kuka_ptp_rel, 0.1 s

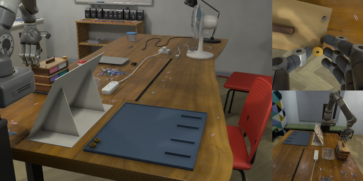R joints -1 36 29 100 -37 58 -163, 573 221 175, 0 0 -100, -99 -13 0, 23, tips 0 -24 175, 30 21 178, 0 22 178, -30 21 178. Torso joints 752. Base. Camera -765 -787 609, 89 30 -35, 32 -95 0

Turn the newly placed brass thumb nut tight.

PTP_REL {A1 -1.61, A2 -0.32, A3 -2.03, A4 -0.10, A5 1.39, A6 -0.25, A7 8.75}
GRIP(15.5)
SET_thumb({thumb_x 0.0, thumb_y 1.1, thumb_z 0.0})
